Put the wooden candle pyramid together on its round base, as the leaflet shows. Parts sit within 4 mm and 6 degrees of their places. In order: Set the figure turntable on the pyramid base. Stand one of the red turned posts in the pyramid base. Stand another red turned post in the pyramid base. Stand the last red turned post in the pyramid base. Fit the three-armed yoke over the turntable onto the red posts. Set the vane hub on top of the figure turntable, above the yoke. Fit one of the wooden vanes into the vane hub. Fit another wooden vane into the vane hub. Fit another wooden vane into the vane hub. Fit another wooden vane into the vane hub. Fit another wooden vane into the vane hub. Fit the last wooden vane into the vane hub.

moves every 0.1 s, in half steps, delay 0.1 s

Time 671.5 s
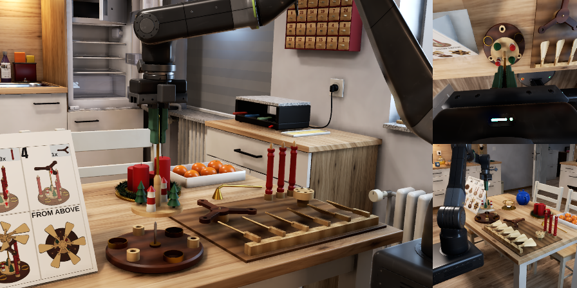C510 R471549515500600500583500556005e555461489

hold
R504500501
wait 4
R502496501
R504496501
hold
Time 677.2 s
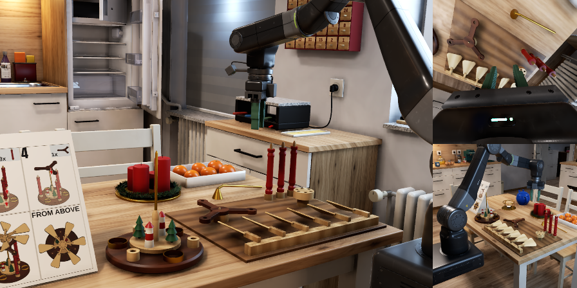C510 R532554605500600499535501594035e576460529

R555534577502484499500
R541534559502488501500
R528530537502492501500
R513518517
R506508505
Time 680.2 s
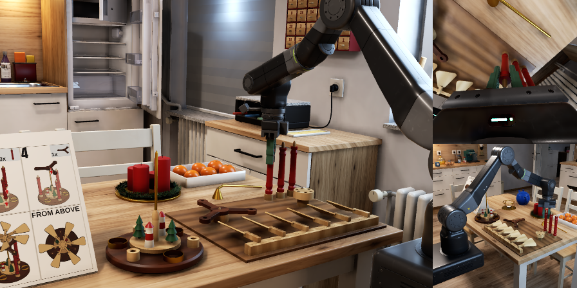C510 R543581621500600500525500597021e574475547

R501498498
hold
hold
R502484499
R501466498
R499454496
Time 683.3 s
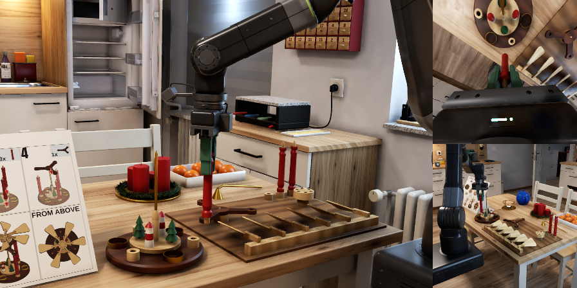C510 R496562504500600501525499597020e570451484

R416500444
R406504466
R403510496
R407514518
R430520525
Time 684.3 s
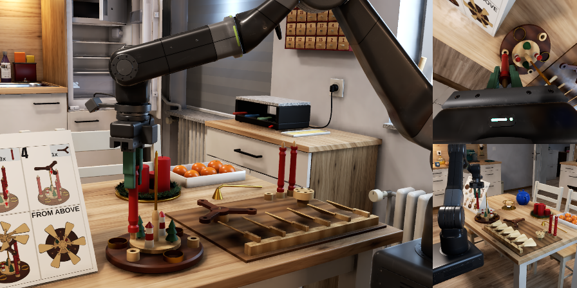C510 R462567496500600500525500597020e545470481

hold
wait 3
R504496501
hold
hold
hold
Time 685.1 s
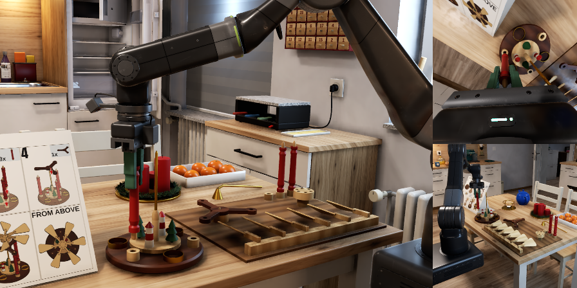C510 R462568497500600500525500597020e545469481

R502512499
R502524499499500502500
R502526501
R502518501
R504514499
R504510499
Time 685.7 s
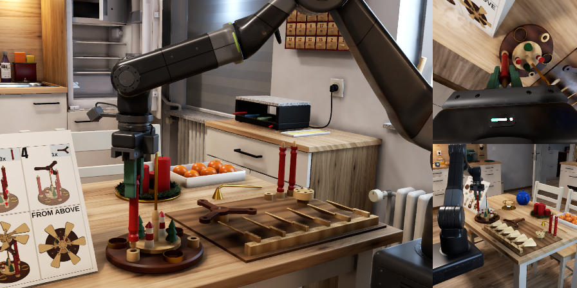C510 R462573497499600499525501597020e543471481

R502510499
R502512499
R502514499
R502512499
R502508501
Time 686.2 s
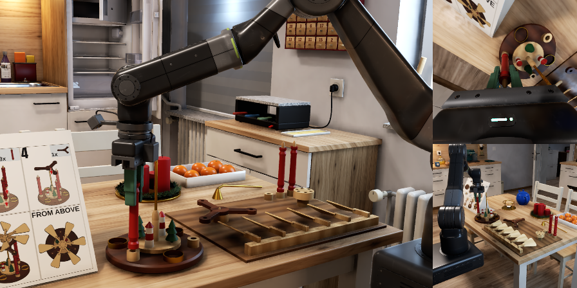C510 R462577497499600499525501597020e542472481

hold
hold
hold
R504496499500500500515
hold
R502496499
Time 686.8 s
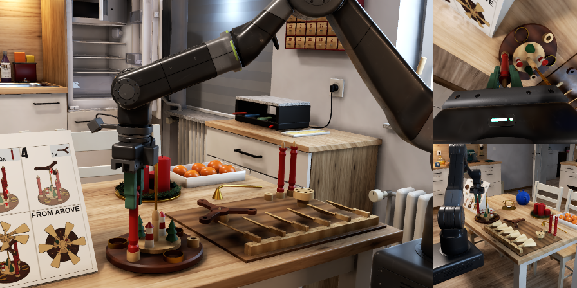C510 R462578497499600499525501597020e542473481

hold
hold
hold
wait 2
R502474499
R504448499
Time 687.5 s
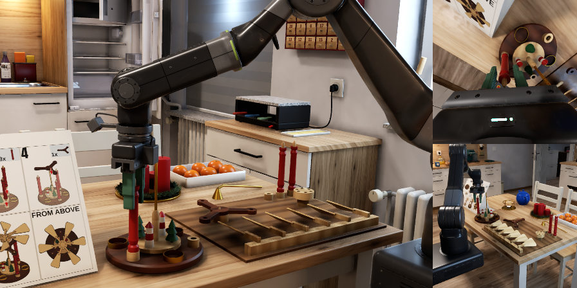C510 R462577497499600499525501597035e542473481

R504416501
R505396503
R512388513
R520392525
R529400541
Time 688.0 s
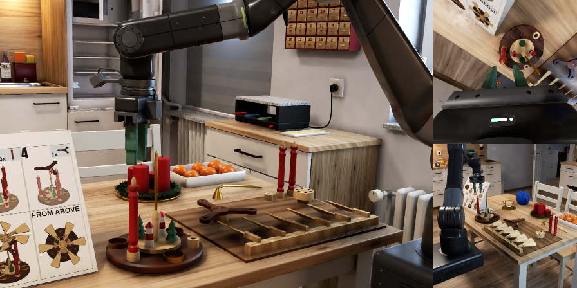C510 R464553499499600499525501597035e549465482

R542414556
R551432572
R558448583
R565464589
R567474590502500499500
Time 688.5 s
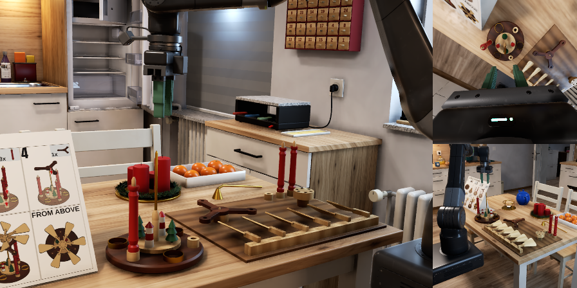C510 R476534517499600499525501597035e562456488

R566486593
R566494593502500499503
R566500595
R568504592
R568510592
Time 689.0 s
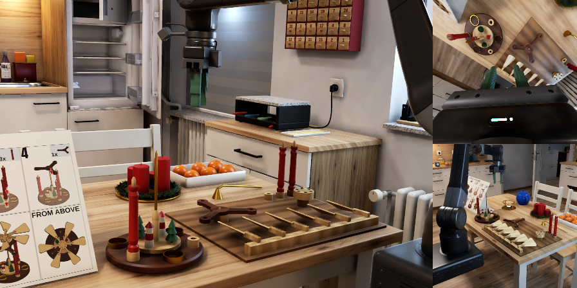C510 R493532542499600500525501597038e572451497

R568514592
R566516593
R565518591
R565522591
R565524591
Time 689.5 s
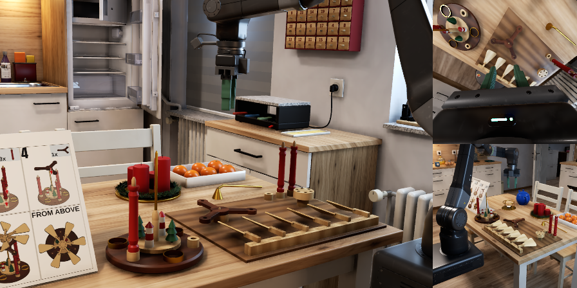C510 R511536567499600500525501597038e577451507

R565526591
R565528589
R565530589
R565532589
R562534588
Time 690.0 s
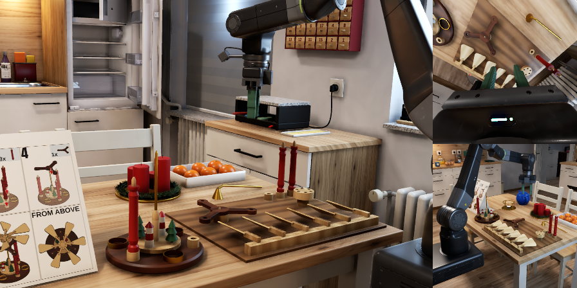C510 R528544591499600500525501597038e579454519

R562536588
R562538588
R562540586
R561540584
R557542579501500498500
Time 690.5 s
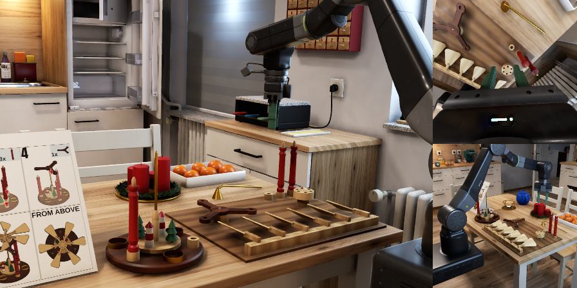C510 R544555615499600499525501597038e581462535

R544538562
R529530539
R516518518
R506508505
hold
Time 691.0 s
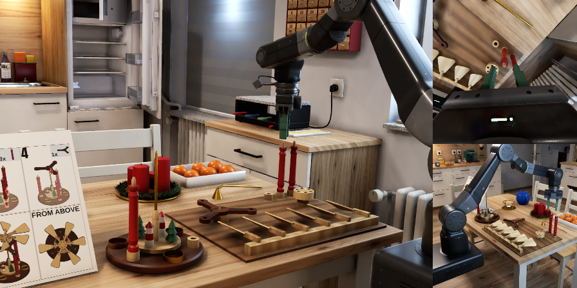C510 R553563628500600500525500597038e582469546

hold
hold
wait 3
R499500496
hold
hold
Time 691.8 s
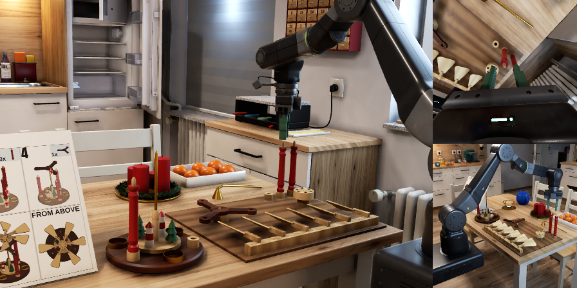C510 R552564627500600500525500597038e582470546

hold
R501518498
R501540498500500500496
R499558498
R499564498501500502493
R499558498
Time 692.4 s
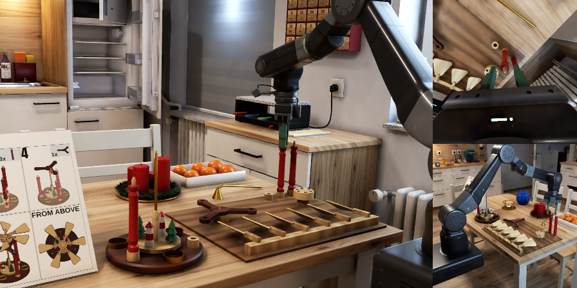C510 R552571627500600500525500597038e580472548

R501544498
R501522498
hold
hold
R499498498500500500493
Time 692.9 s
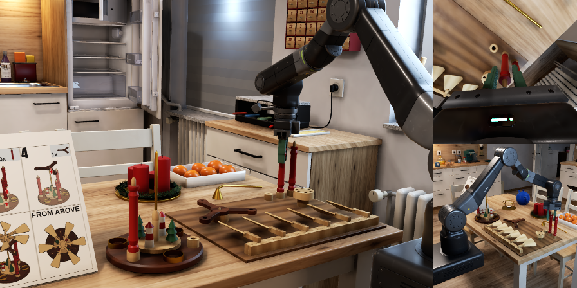C510 R552581627500600500525500597031e579475551

hold
hold
hold
R501498498500500500493
hold
R502498499500500500493
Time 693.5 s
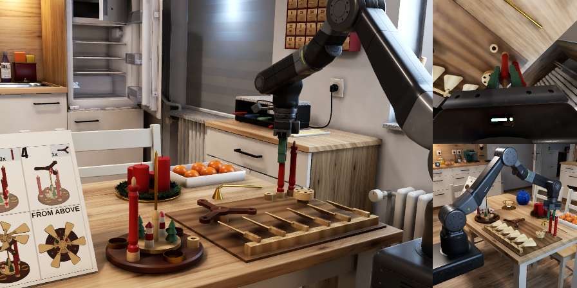C510 R552581627500600500525500597021e579475551

hold
hold
hold
R499482498
R499466498
R498456494
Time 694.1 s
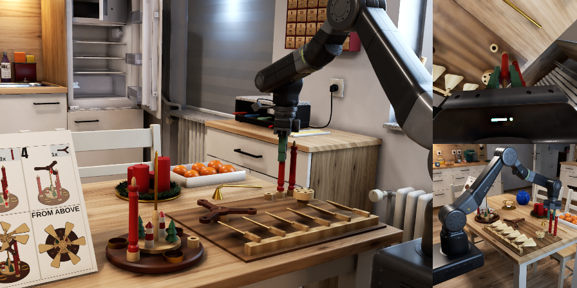C510 R552579627500600500525500597020e579475551

R493454490
R469460468
R447470443
R432476427
R426482422
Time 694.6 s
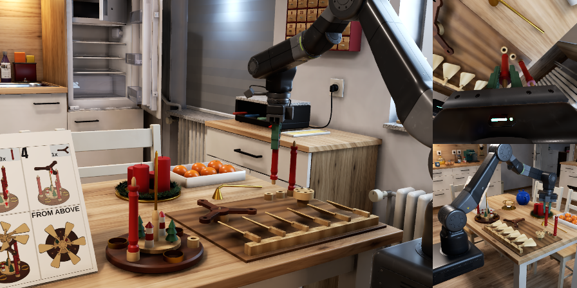C510 R544569619500600500525500597020e578469544

R426486420
R426488420
R426488420
R426490420
R426492420
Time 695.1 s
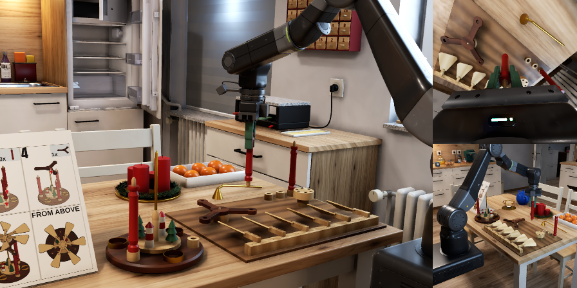C510 R524566598500600500525500597020e571464531

R426492422
R426492422
R426494422
R426494420
R426496420
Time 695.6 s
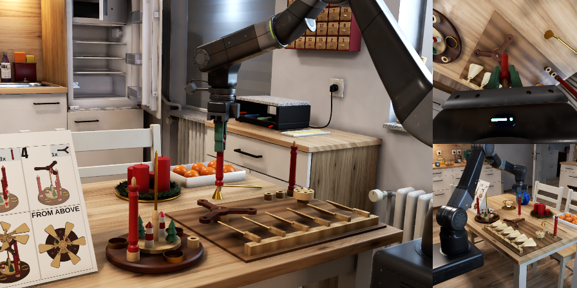C510 R503565577500600500525500597020e563463520

R426496420
R426496422
R426496422
R426498422
R426500422
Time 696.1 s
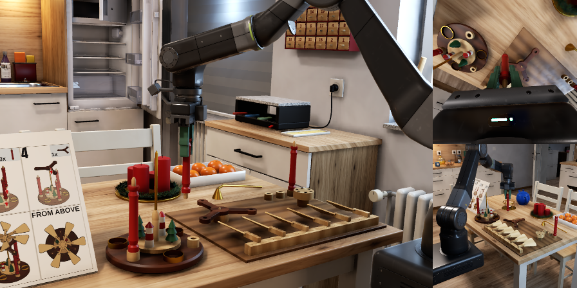C510 R482564556500600500525500597020e554466510

R428500421
R429504423
R434506428
R447510443
R465510460
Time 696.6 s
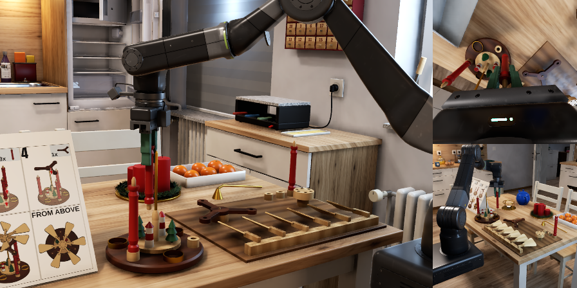C510 R463566536500600500525500597020e543473501

R483510480
R498506494
hold
hold
R502498499
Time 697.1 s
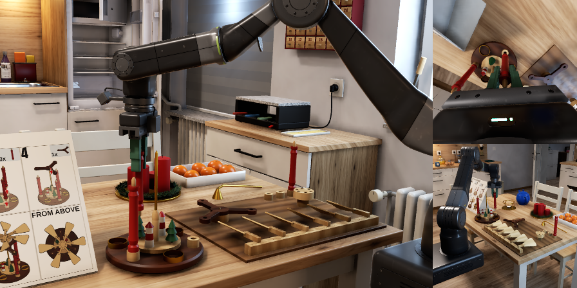C510 R459568532500600500525500597020e540476498

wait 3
R504498501
hold
R504496501
R504496501
hold
hold
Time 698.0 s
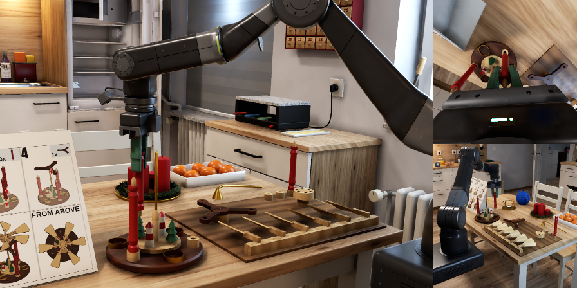C510 R460568532500600500525500597020e540476499

R502510499501500502500
R504522499
R504526499
R502520499
R502514499
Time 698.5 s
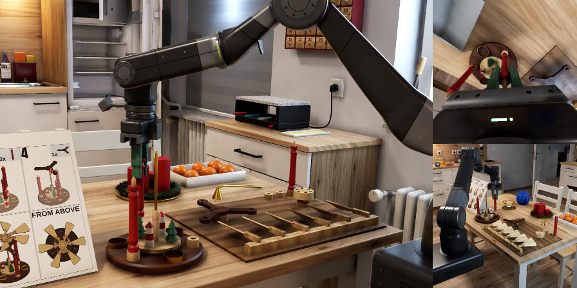C510 R460572532499600500525500597020e539477499

R502510499
R504510499
R504512499
R502514499
R502514501
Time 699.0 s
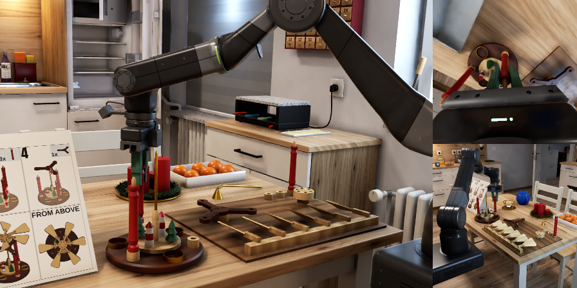C510 R460576532499600500525500597020e538478499

hold
hold
hold
R502496499500500500515
hold
R502496499
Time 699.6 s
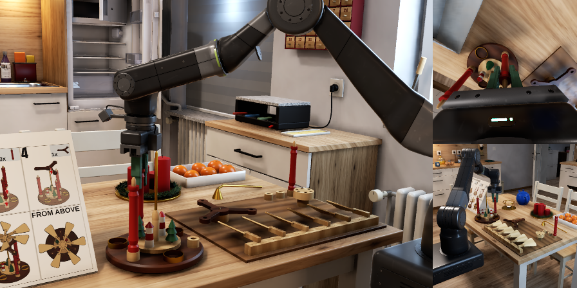C510 R460578532499600500525501597020e538479499

hold
hold
hold
hold
hold
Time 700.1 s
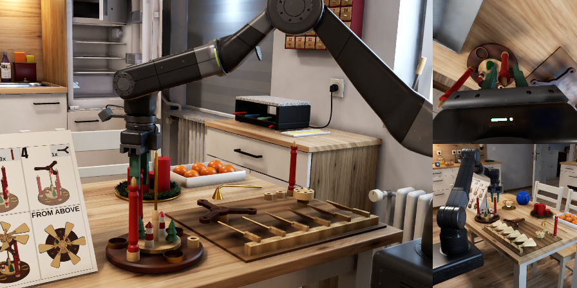C510 R460577532499600500525501597035e538479499

hold
R504478499
R504452501
R507424504
R516414512
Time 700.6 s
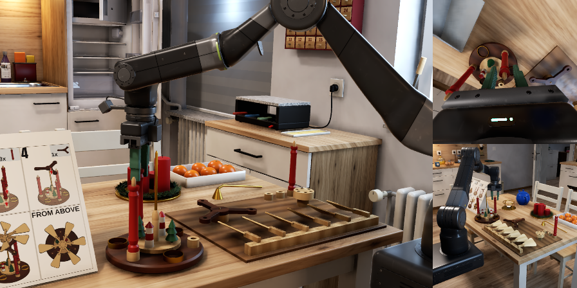C510 R460571532499600500525501597035e539477499

R538430535
R562458561
R576478573
R579486574
R577490575
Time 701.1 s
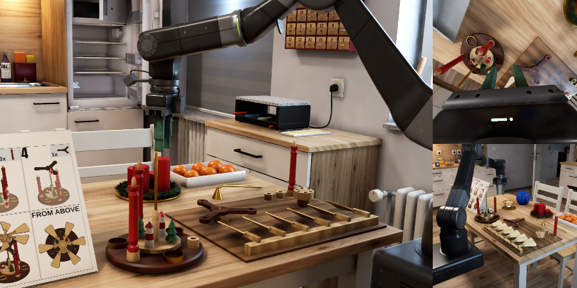C510 R473558546499600500525501597035e549468503

R577492575
R579494574
R579496574
R577498575
R577498575502500499503
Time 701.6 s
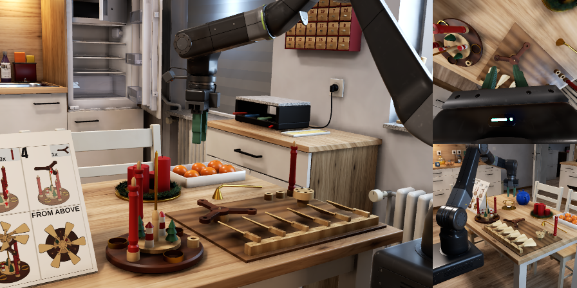C510 R494557566499600499525501597035e560462512

R579498576
R579500576
R577500575
R577500575
R579500574
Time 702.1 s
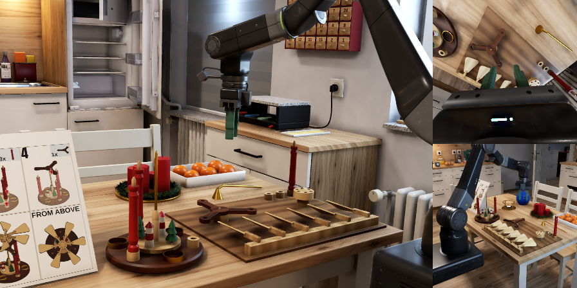C510 R514557586499600500524500597038e569460521

R579502574
R577504575499500498500
R577504575
R577506575
R576506573
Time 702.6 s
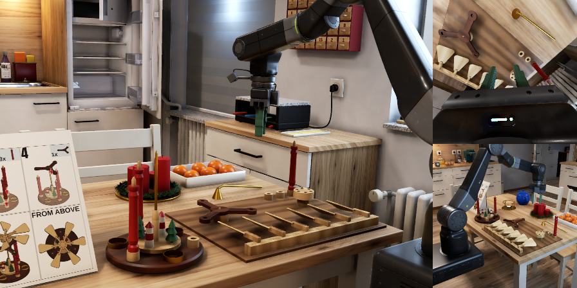C510 R535558607499600499524501597038e576462532

R576506573
R576508573
R575508574
R571510568
R555512552
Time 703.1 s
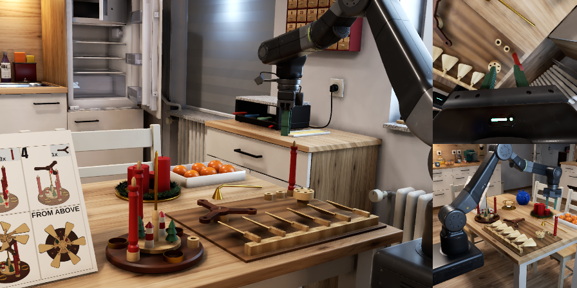C510 R555561627499600499524501597038e583467544

R538514535
R517510516
R506506505
hold
hold
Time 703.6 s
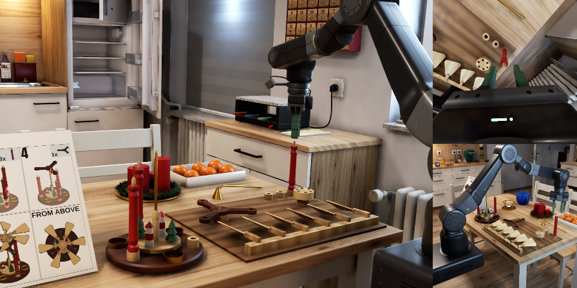C510 R562564634500600499524501597038e586471551

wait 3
R499498496
R496500495
hold
R499498498
hold
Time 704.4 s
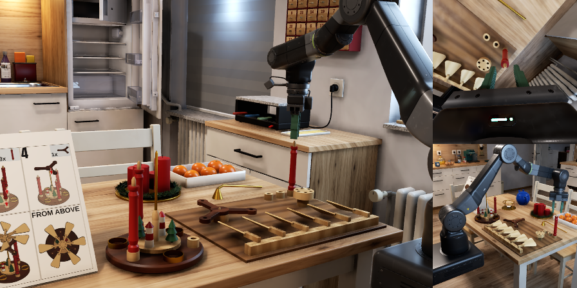C510 R562564633500600500524501597038e585471550

R501500498
R501516498
R501538498502500499496
R499556498
R499564498500500500493
R499558498
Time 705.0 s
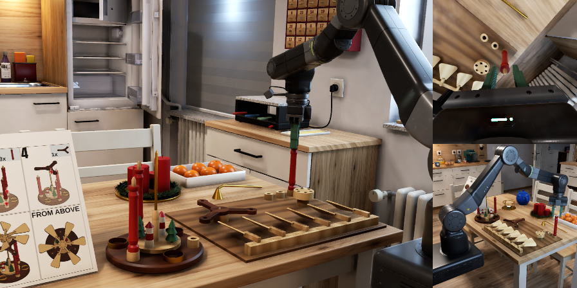C510 R562573633500600500524500597031e584473552

R501546498
R501526498
hold
hold
R499498498500500500493
R499498498
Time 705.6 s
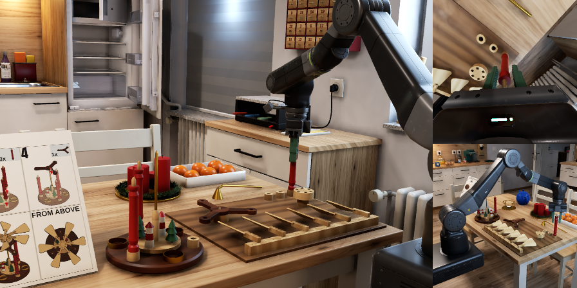C510 R562581633500600500524500597031e583477555

hold
hold
R501498498500500500493
hold
R501498498500502500493
hold
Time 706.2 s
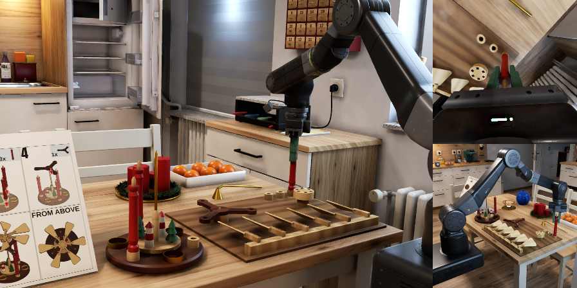C510 R562581633500600500524500597021e583477555

hold
R499498498
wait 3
R501482498
R501466498
R498454494
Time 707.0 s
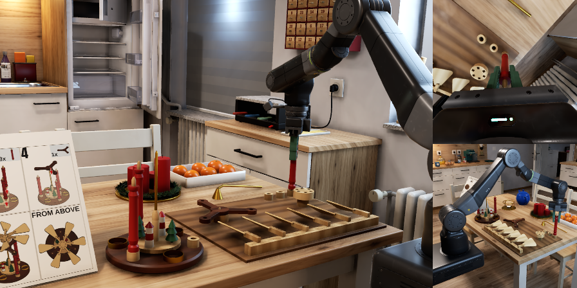C510 R562579633500600500525500597020e583477555

R492452486
R475460458
R460470429
R449478409
R446482404
